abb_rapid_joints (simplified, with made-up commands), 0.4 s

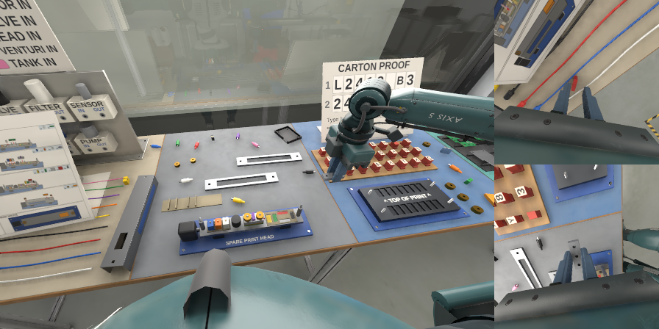R joints 94 64 -98 112 -90 85 -43, 419 -288 926, 0 0 -100, -100 -1 0, 17. L joints 90 84 -110 52 103 -75 -89, 330 711 857, -1 0 -100, -82 -57 1, 24. Torso joints 374. Base. Head -8 45. Camera 110 -12 1305, 70 -10 -71, -14 -99 0
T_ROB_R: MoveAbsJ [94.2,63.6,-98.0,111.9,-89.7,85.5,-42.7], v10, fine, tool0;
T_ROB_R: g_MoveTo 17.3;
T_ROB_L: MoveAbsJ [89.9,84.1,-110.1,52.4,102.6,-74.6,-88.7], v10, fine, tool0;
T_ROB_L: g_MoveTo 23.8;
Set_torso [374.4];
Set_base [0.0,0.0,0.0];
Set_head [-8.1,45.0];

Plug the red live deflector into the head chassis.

T_ROB_R: g_MoveTo 0.0;
T_ROB_L: MoveAbsJ [82.6,80.1,-111.5,46.7,109.5,-69.2,-92.7], v100, fine, tool0;
Set_base [0.1,0.1,0.0];
